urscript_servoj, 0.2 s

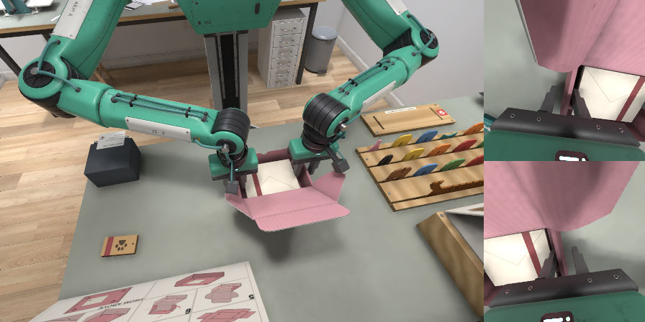R joints 67 27 -87 95 68 -84 68, 562 -76 39, 0 0 -100, 1 -100 0, 32. L joints 57 32 -74 98 63 -91 63, 559 121 42, 0 -2 -100, 1 -100 2, 32. Torso joints 698. Base. Camera 881 -108 579, -59 10 -80, 19 98 -2
servoj([1.1630, 0.4659, -1.5172, 1.6552, 1.1939, -1.4717, 1.1857]) # right
rq_move(182) # right
servoj([0.9932, 0.5525, -1.2855, 1.7189, 1.0918, -1.5865, 1.0948]) # left
rq_move(181) # left
set_torso([0.698])
set_base([0.000, 0.000, 0.0000])

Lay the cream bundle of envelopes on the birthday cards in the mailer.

servoj([1.1425, 0.4648, -1.5197, 1.6466, 1.1765, -1.4405, 1.1775]) # right
rq_move(178) # right
servoj([0.9733, 0.5514, -1.2878, 1.7060, 1.0792, -1.5540, 1.0819]) # left
rq_move(176) # left
set_base([0.000, 0.000, -0.0003])
